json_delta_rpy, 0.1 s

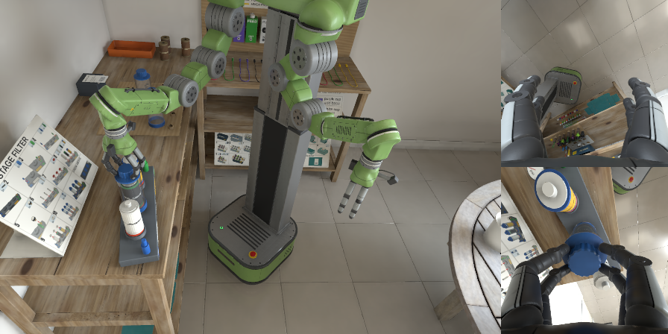R 632 -75 224, 0 -1 -100, -50 86 0, 43, tips 19 -29 146, 18 29 147, -18 30 146, -18 -30 146. L 180 511 221, 0 0 -100, 98 20 0, 126, tips 18 74 147, 18 -74 147, -18 -74 147, -18 74 147. Base. Camera 947 687 965, -57 -46 -68, -68 73 8

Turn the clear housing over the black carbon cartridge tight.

{"right": {"position": {"x": -0.2, "y": -1.1, "z": -0.5}, "rotation": {"roll": -0.1, "pitch": 0.1, "yaw": 7.0}, "grip": 0.26, "thumb": {"thumb_x": 0.0, "thumb_y": 5.6, "thumb_z": -1.1}, "index": {"index_x": 0.0, "index_y": -9.0, "index_z": -2.0}, "middle": {"middle_x": 0.0, "middle_y": -9.9, "middle_z": -1.6}, "ring": {"ring_x": 0.0, "ring_y": 10.1, "ring_z": -1.9}}}
